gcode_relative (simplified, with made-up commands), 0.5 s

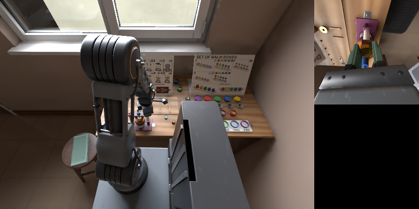R 7 -318 896, 0 0 -100, -29 96 0, 27. Base. Head -89 54. Camera -59 94 1546, 1 -58 -81, -100 -2 0

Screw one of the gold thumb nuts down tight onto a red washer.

G91 G1 X0.1 Y0.1 Z0.0 A-0.5 B0.0 C-58.3 S18.6
